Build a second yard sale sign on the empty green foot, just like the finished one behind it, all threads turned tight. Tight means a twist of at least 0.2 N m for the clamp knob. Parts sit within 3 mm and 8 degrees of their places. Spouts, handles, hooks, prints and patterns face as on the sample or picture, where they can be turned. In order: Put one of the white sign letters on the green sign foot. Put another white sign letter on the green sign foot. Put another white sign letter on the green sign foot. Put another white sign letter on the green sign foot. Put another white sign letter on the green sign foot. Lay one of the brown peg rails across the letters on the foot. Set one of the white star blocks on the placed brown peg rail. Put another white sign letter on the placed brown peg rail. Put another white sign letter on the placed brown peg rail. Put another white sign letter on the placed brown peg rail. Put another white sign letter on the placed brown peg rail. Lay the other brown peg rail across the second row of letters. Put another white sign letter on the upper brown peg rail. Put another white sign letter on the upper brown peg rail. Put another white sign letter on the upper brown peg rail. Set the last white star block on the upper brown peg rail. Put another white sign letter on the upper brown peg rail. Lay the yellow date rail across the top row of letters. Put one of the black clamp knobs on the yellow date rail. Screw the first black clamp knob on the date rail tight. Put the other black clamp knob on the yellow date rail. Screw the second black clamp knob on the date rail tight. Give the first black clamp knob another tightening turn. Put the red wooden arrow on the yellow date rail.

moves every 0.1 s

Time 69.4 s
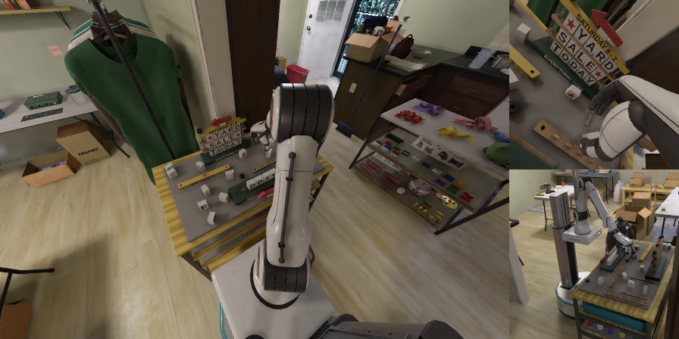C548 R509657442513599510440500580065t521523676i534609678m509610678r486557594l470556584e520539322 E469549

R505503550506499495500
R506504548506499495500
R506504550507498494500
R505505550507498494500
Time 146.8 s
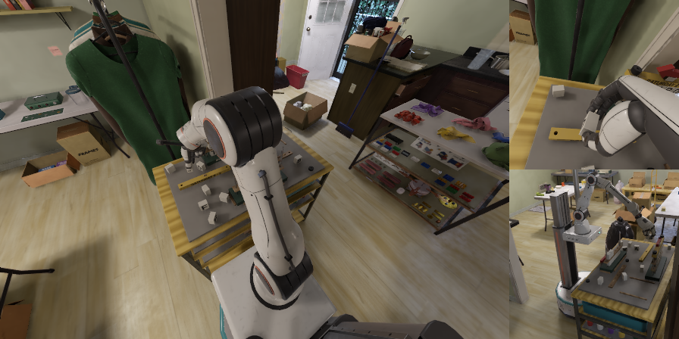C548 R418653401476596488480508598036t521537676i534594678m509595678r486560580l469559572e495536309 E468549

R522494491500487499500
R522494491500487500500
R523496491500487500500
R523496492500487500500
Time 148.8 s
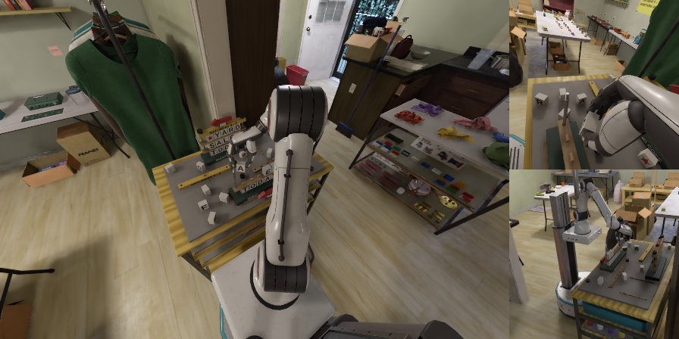C548 R483646395490594468401495516036t521537676i534594678m509595678r486560580l469559572e519541326 E468549

R522503498499480499500
R517503496500481498500
R514503495500481498500
R512504494501480498500
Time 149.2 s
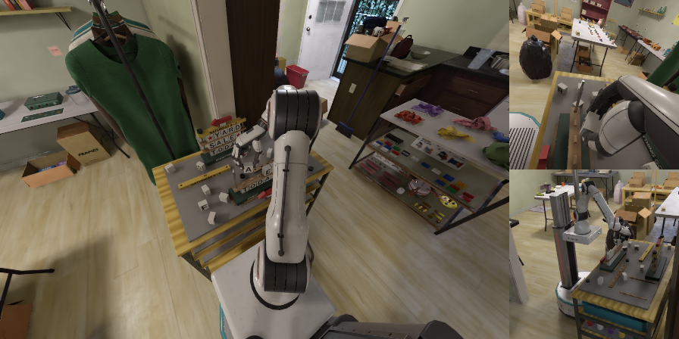C548 R492648394501595468401496483036t521537676i534594678m509595678r486560580l469559572e520545332 E468549

R510506492502480498500
R507506491503481499500
R505508491503482499500
R503509492502486499500
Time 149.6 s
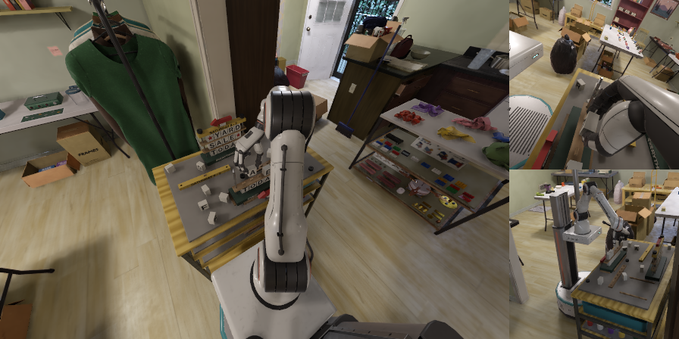C548 R495651392510596475410498457036t521537676i534594678m509595678r486560580l469559572e518547334 E468549

R502511493502490499500
R501509495501494499500
R500504497500497499500
hold
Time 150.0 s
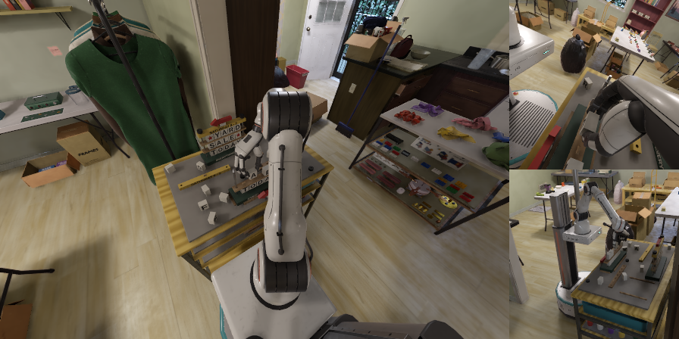C548 R496654390513597477413500450036t521537676i534594678m509595678r486560580l469559572e516547335 E468549

hold
hold
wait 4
R499501497502500500500
R499503496503501500500
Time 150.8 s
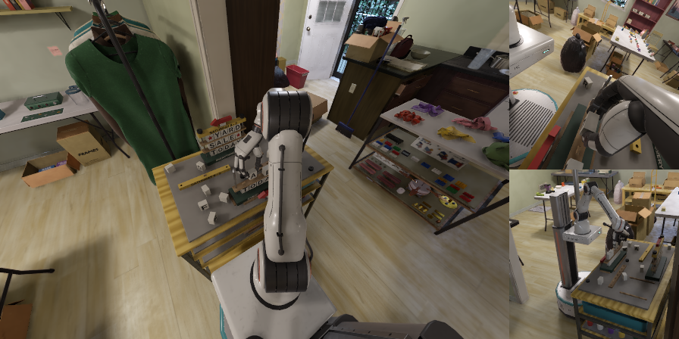C548 R495655390513597479413500450036t521537676i534594678m509595678r486560580l469559572e516547334 E468549

R500507497
R501510499
R501510499
R500508499
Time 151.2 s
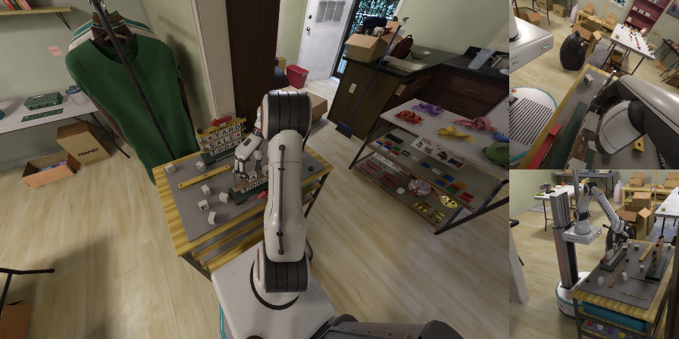C548 R495659390513597479413501451036t521537676i534594678m509595678r486560580l469559572e516547334 E468549

R500507499
R500506499
R501504499
hold
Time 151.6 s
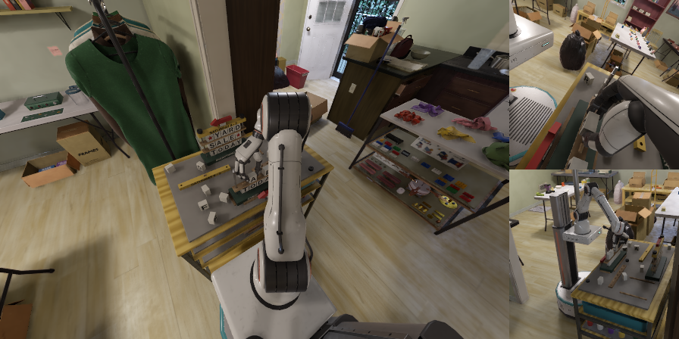C548 R495662390513597479413501451036t521537676i534594678m509595678r486560580l469559572e516548336 E468549

hold
R500499498t502520495i498490497m500490496r500501500
Rt501507499i499497499m500497499
R500498499t500499500i500501500m500501500r500499500
Rt500499500m500501500r500499500
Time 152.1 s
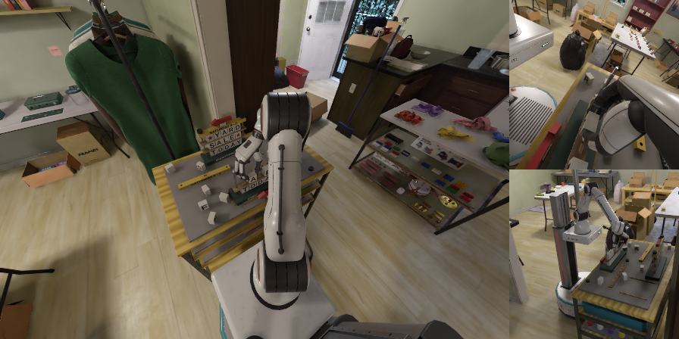C548 R495661390512597479413501451039t521535676i533595678m509596678r486560580l469559572e516548335 E468549

Rt500499500i500502500m500502500
Rt500498500i500502500m500502500
Rt500495500i500507500m500506500r500500502l500499502
Rt501495500m500506500r500497504
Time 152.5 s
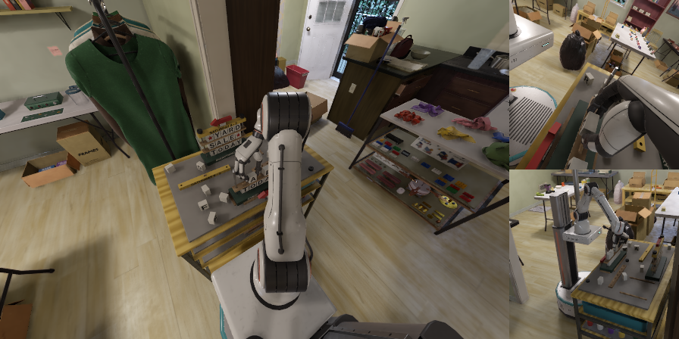C548 R495661390512597479413501451044t521533676i534598678m509599678r486559580l469559572e516548335 E468549

Rt501497500r500498509l500499506
R500497499i500502500r500499506l502496506
R500490501t500494500i500507500m500506500r500500505l501498508
R499482505500501501500m500506500r500500503
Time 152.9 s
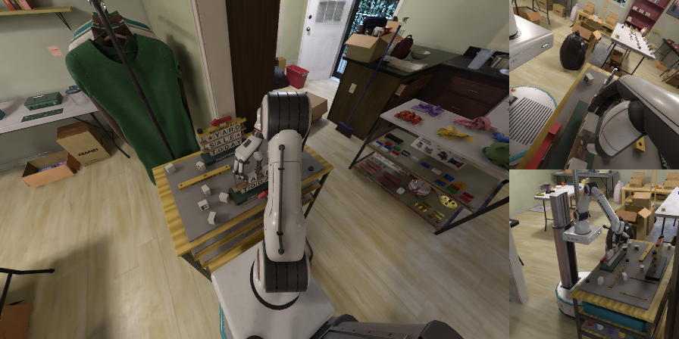C548 R495660390512597479413501451054t521529676i534604678m509604678r486557588l470555580e516548335 E468549

R493476515501505501500r500500503l500501504
R487474526501509501500r500500503
R476478532501512501500t500499500r500500503l501500502
R468487531502514501500r500500503l501499501
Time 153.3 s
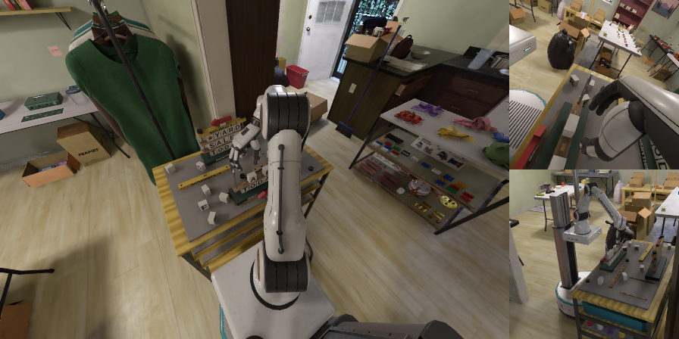C548 R489649400508597479408500462064t521524676i534609678m509609678r486557592l469556584e516549336 E468549

R460495525503515501500
R454499517504515502500
R452502510505514501500
R450504505505514501500
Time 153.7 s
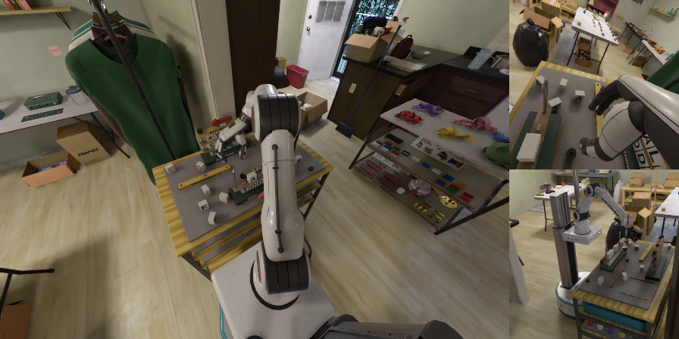C548 R470649409504598481401500483064t521523676i534609678m509609678r486557594l470555584e511550337 E468549

R450506503505513501500
R449507502505513501500
R450506502504513501500
R450507502504514501500
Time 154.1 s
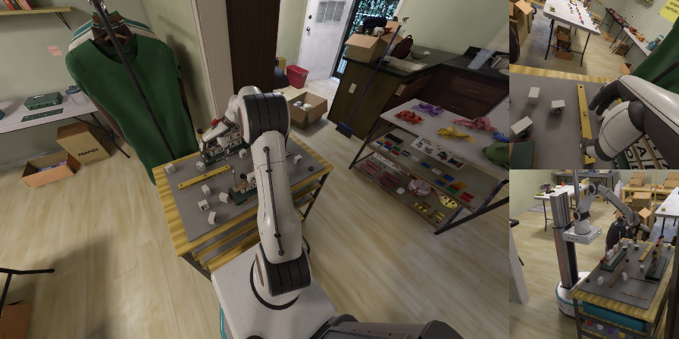C548 R448652411501599485400501502065t521523676i534609678m509609678r486557594l470555584e504548334 E468549

R450507503505513501500
R450507503505513501500
R450507505505514501500
R450508507504514500500
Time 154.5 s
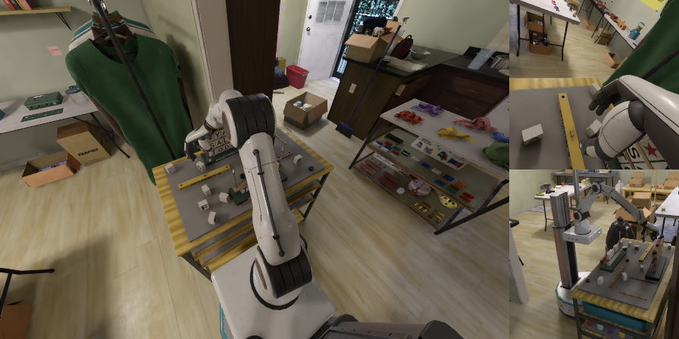C548 R425655414498599490403501523065t521523676i534610678m509609678r486557594l470555584e496548332 E468549

R451507508504513500500
R450508508505514500500
R451508508505513500500
R451508508504513500500
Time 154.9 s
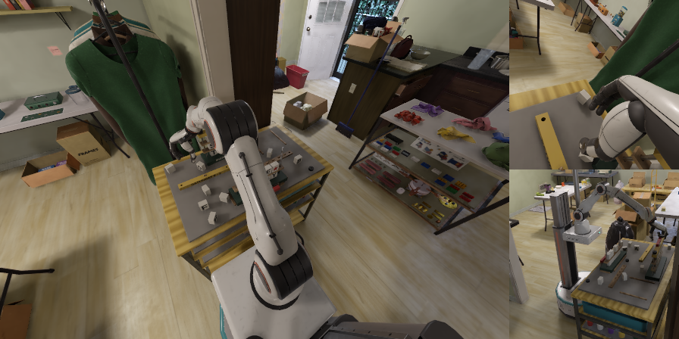C548 R406658417499600493408502540065t521523676i534610678m509609678r486557594l470555584e486553332 E468549

R450509509504513500500
R450510508504513500500
R453511507504512500500
R456513507504510500500
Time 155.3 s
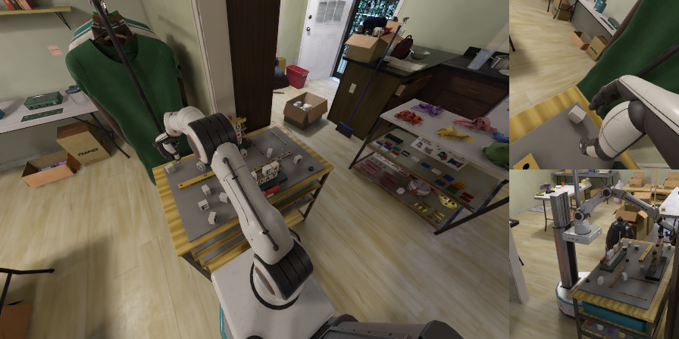C548 R383663422500600497419502558065t521523676i534610678m509609678r486557594l470555584e474562334 E468549

R468513505504507500500
R481512503503505500500
R492506501
hold
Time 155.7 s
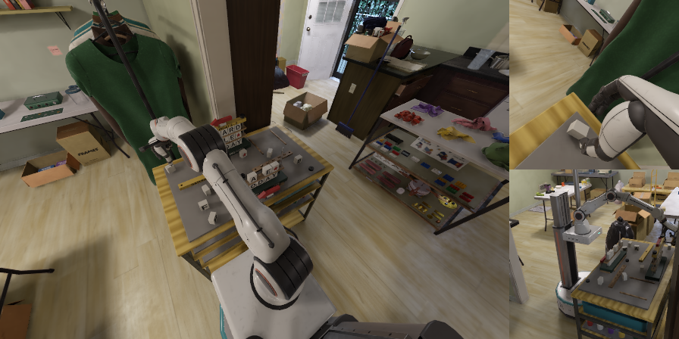C548 R373668424501600499424501565065t521523676i534610678m509609678r486557594l470555584e467570335 E468549

hold
hold
hold
hold
R502499500
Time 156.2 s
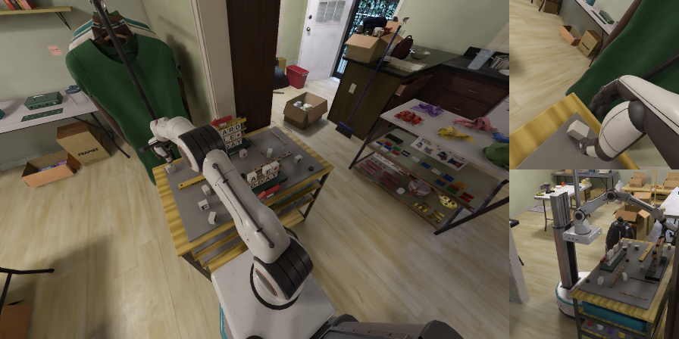C548 R373668424500600500424500565065t521523676i534610678m509609678r486557594l470555584e467569335 E468549

hold
R502499500
hold
hold
R501506498t500506500i500495500m500494500
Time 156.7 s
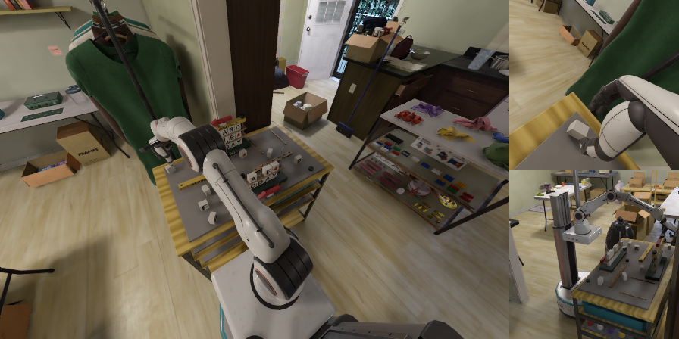C548 R373668424500600500424500565065t521523676i534610678m509609678r486557594l470555584e467569335 E468549

R501515498t500511500i500489500m500489500
R501524498t500512500i500488500m500488500
R501528498t500511500i500488500m500488500
R501525498t500510500i500488500m500488500
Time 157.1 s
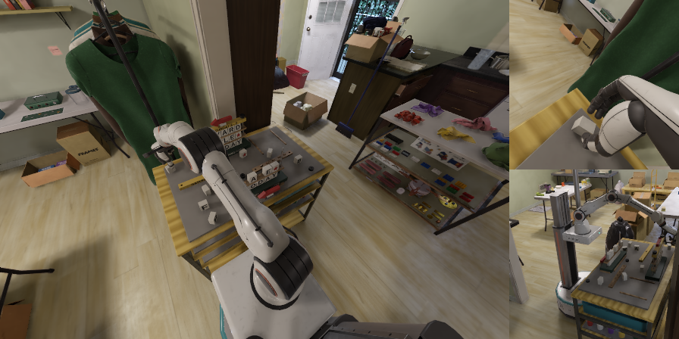C548 R373678423500600500424500565040t521535677i534597678m509597678r486557594l470555584e466573336 E468549

R501517499t500509500i500488500m500489500
R501507500t500510500i500495500m500495500
R502502499t500503500i500496500m500496500
Rt501507497i499496498m500496498r500500499l500500499
